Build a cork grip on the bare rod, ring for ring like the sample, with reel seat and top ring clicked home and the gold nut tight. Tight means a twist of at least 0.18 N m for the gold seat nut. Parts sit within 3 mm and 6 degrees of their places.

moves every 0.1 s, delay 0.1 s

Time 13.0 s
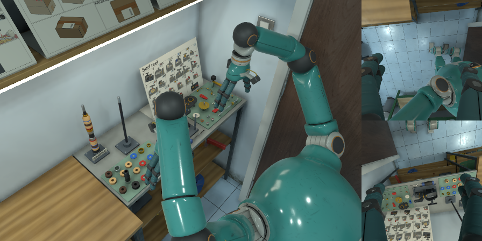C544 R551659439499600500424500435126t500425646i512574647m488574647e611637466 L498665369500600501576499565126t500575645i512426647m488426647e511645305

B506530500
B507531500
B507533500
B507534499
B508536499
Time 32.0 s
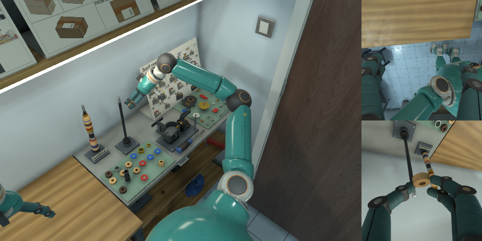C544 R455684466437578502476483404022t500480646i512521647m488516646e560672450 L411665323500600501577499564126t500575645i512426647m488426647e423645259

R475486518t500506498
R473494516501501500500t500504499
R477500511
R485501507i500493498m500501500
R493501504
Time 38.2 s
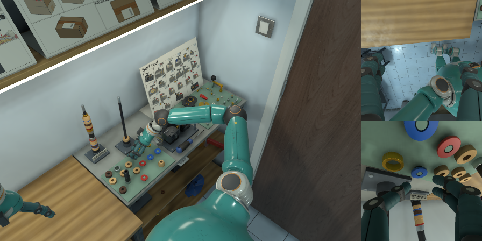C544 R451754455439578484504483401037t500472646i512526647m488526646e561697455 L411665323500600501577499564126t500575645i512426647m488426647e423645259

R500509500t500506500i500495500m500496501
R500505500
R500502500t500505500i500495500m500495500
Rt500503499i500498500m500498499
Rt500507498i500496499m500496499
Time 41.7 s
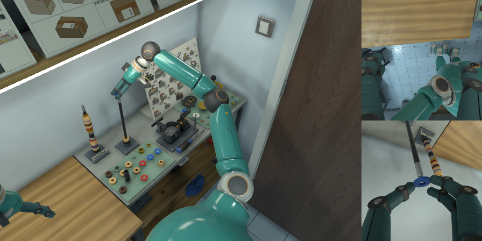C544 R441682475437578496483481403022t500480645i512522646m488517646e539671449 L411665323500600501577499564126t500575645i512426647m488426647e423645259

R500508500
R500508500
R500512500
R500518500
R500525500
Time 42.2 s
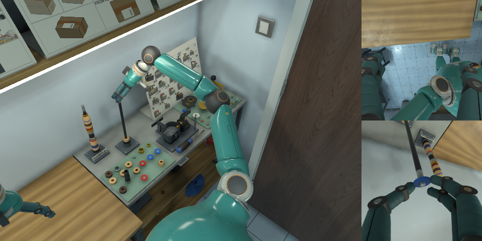C544 R441687475437578496483481403022t500480645i512522646m488517646e540673450 L411665323500600501577499564126t500575645i512426647m488426647e423645259

R501531500e511512505
R501534500e512511504
R500534500
R500535500
R500534500
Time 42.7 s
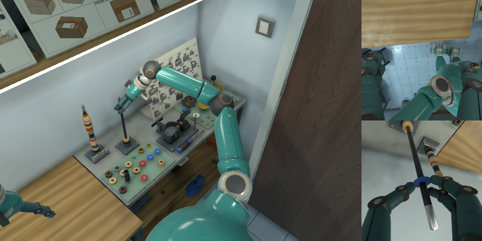C544 R441704475437578496483481403022t500480645i512522646m488517646e545680453 L411665323500600501577499564126t500575645i512426647m488426647e423645259

R500534500
R500534500
R500534500e505511502
R500534500
R501535500
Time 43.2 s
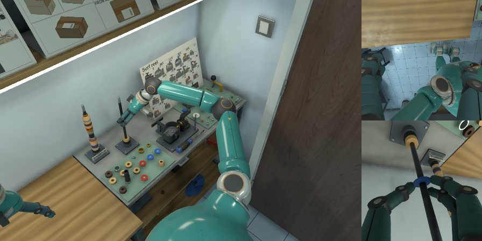C544 R441723475437578495483481403022t500480645i512522646m488517646e549688455 L411665323500600501577499564126t500575645i512426647m488426647e423645259

R501535500
R500534500
R500532500
R500525500e499508501
R500517500t500503499i500495499e501504500
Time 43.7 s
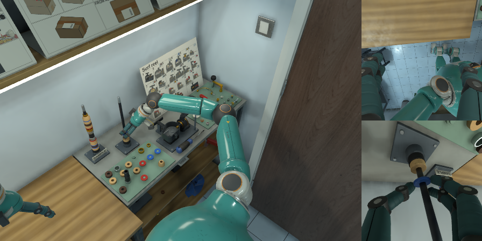C544 R441742475437578495483481403022t500480645i512522646m488517646e550696456 L411665323500600501577499564126t500575645i512426647m488426647e423645259

R501509500t500501500i500498500e501502500
R501505500t500499500i500501500m500501500
R500502500t500498500i500502500m500503500
Rt500496500i500503500m500504500
Rt500495500i500504500m500505500
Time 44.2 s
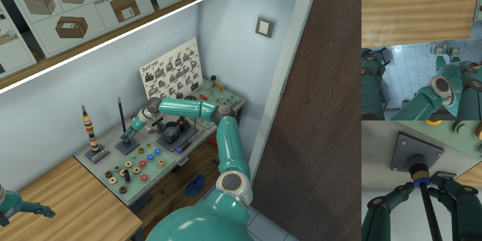C544 R441747475437578495483481403025t500479646i512523647m488517646e550697456 L411665323500600501577499564126t500575645i512426647m488426647e423645259

Rt500495500m500506501
Ri500501500m500505501
Rm500504501
R504496500
R508491500m500502500
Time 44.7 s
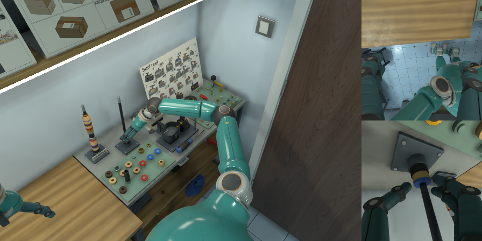C544 R441747475437578495483481403036t500473646i512527647m488524647e550697456 L411665323500600501577499564126t500575645i512426647m488426647e423645259

R516483500
R523476499
R525475494500502500500
R523480486500504499500
R517487473500509499500
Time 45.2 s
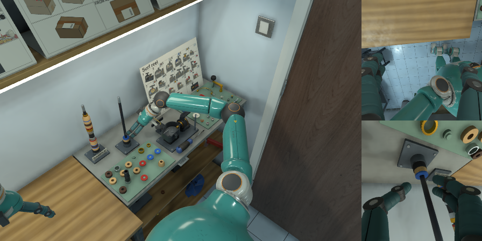C544 R451738474437578497482481404036t500473646i512526647m488526647e560692455 L411665323500600501577499564126t500575645i512426647m488426647e423645259

R511495460501514500500
R507500453501517500500e513484494
R505500450500519500500
R502500449500519499500
R497500450500519499500
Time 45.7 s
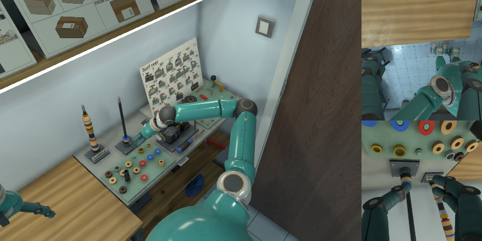C544 R458735453439578514457482411037t500473646i512526647m488526647e568685452 L411665323500600501577499564126t500575645i512426647m488426647e423645259

R491499452500519500500
R486499452500519501500
R482499452500519501500
R480500454500519500500
R481506459501517499500e426495484
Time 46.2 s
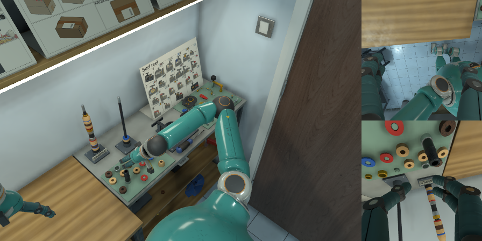C544 R453734426448578535429483432037t500473646i512526647m488526647e542683453 L411665323500600501577500564126t500575645i512426647m488426647e423645259

R484513465501513499500e438500481
R489523477500508500500e459510487
R496532490
R499529498
R500520500
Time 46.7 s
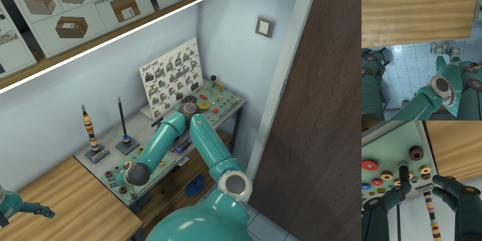C544 R447744411457578546416484448037t500473646i512526647m488526647e514686446 L411665323500600501577499564126t500575645i512426647m488426647e423645259

R500510499
hold
R501501500
hold
hold
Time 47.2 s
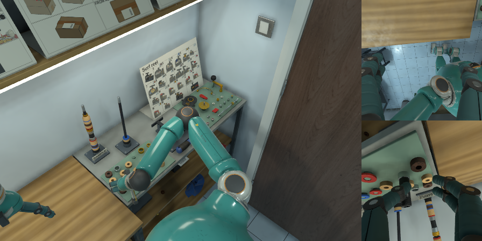C544 R447749411456578545417484447037t500473646i512526647m488526647e513690446 L411665323500600501577499564126t500575645i512426647m488426647e423645259

hold
R499504500
R499508500
R499512500
R499514500
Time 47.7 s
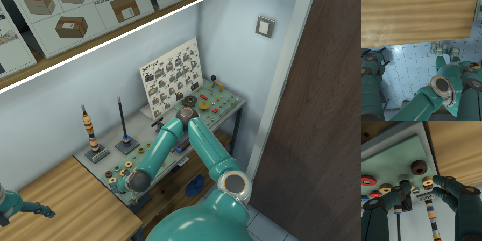C544 R447752411456578545417484447037t500473646i512526647m488526647e512691446 L411665323500600501577499564126t500575645i512426647m488426647e423645259

R499515499
R500513499t500505500i500495500m500496500
R500508500m500495500
R500504500t500505500i500494500m500495500
Rt500504500i500496500m500495500
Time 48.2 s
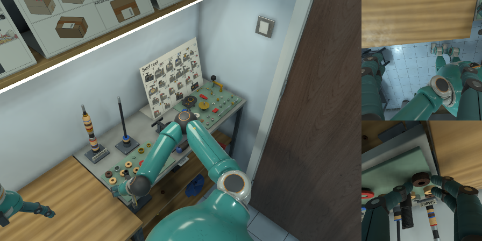C544 R446758411456578545417484447029t500477646i512523647m488523647e511696446 L411665323500600501577499564126t500575645i512426647m488426647e423645259

Rt500504499i500497499m500498499
R500501500t500508497i500494498m500495498
Rt500512496i500491497m500494498
Rt500507498i500494498m500497499
Rt500503500i500496499m500501501
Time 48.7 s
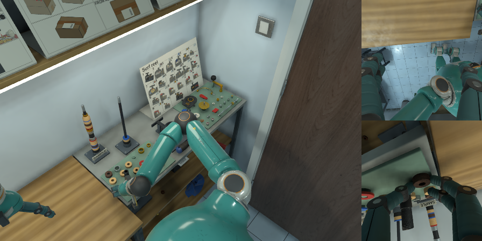C544 R446758411456578545417484447022t500480645i512521647m488517645e511696446 L411665323500600501577499564126t500575645i512426647m488426647e423645259

R500497500t500501500i500495499
R500493500
R500485500t500504499i500493498m500499500e502487500
R500476500e502481498
R499465500e505476499
